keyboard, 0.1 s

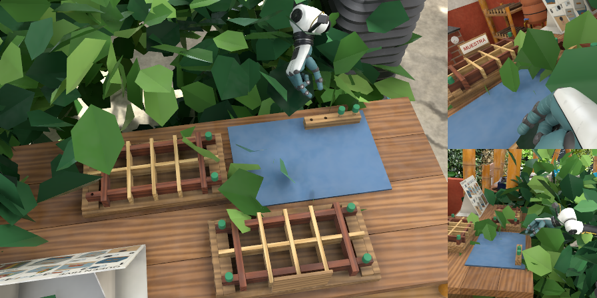R 235 1051 889, 50 63 -60, -77 -1 -64, 17, tips 15 24 125, 15 70 126, 6 43 74, -10 40 66, -22 39 60. Base. Camera 1172, -3 84 54, 100 4 0

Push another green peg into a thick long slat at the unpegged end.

> d12 w5 i1
